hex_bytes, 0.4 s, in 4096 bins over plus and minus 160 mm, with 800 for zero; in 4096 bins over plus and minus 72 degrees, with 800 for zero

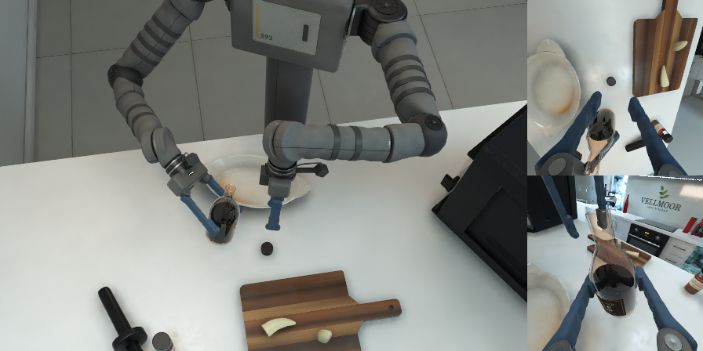R -75 1389 601, 67 31 -67, -59 -33 -74, 75. L 47 1327 590, -7 97 -24, -8 -25 -97, 55. Camera 1506, 1 89 46, 100 -2 0

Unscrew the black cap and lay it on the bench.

91C6AA76186986964780284481E3896DD7A18FC8EC
